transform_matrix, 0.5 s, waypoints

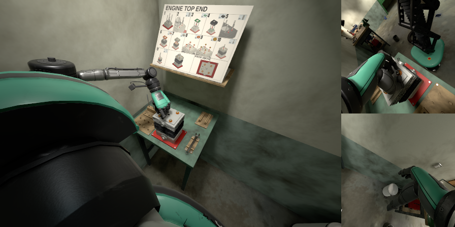R 378 -439 493, 0 0 -100, 100 0 0, 96, tips 15 -12 123, 21 106 124, 4 106 125, -13 107 122, -28 104 102. L 339 396 186, 0 0 -100, 23 97 0, 10, tips 17 -29 106, 18 -65 108, 7 -43 74, -10 -41 66, -21 -40 58. Base. Head 43 45. Camera 64 56 640, 51 48 -71, 68 -73 -1
right matrix: 0.000 1.000 0.000 0.378 1.000 0.000 0.000 -0.439 0.000 0.000 -1.000 0.493; gripper: 0.096; thumb: 0.015 -0.012 0.123; index: 0.021 0.106 0.124; middle: 0.004 0.106 0.125; ring: -0.013 0.107 0.122; little: -0.028 0.104 0.102
left matrix: -0.973 0.230 0.002 0.339 0.230 0.973 0.002 0.396 -0.001 0.002 -1.000 0.186; gripper: 0.010; thumb: 0.017 -0.029 0.106; index: 0.018 -0.065 0.108; middle: 0.007 -0.043 0.074; ring: -0.010 -0.041 0.066; little: -0.021 -0.040 0.058
base: 0.000 0.000 0.000
head: 0.751 0.784

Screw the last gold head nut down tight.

right matrix: 0.000 1.000 0.000 0.378 1.000 0.000 0.000 -0.440 0.000 0.000 -1.000 0.493
left matrix: -0.764 -0.645 0.006 0.339 -0.645 0.765 0.003 0.396 -0.007 -0.002 -1.000 0.186; thumb: 0.018 -0.030 0.106; index: 0.017 -0.064 0.108; ring: -0.010 -0.040 0.065; little: -0.022 -0.039 0.059
